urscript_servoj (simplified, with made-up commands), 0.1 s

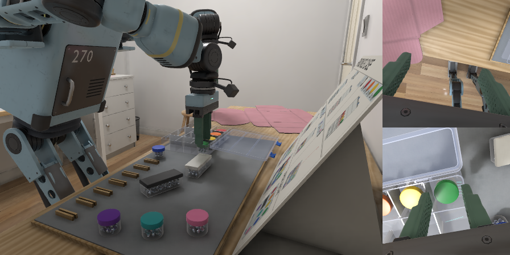R joints 115 25 -113 88 -87 68 -110, 529 -132 54, 0 0 -100, -15 -99 0, 40. L joints 118 46 -96 112 90 -85 56, 472 205 170, 6 -1 -100, -15 -99 0, 90. Torso joints 440. Base. Camera 698 -790 265, -28 92 -26, 96 29 0
right: servoj([2.0010, 0.4423, -1.9640, 1.5307, -1.5234, 1.1888, -1.9186])
right: rq_move(162)
left: servoj([2.0615, 0.8093, -1.6805, 1.9510, 1.5644, -1.4777, 0.9859])
left: rq_move(46)
set_torso([0.440])
set_base([0.000, 0.000, 0.0000])

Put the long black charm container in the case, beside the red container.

right: servoj([2.0046, 0.4444, -1.9627, 1.5351, -1.5231, 1.1908, -1.9166])
right: rq_move(146)
